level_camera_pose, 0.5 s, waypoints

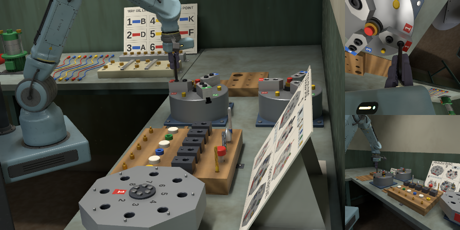R -36 438 1693, 0 100 0, -92 1 -39, 7. Base. Camera 622, -3 35 94, 100 9 0
R491609673500600500408501461007 B500500500

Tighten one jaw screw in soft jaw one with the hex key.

R492609674501600500411501545000
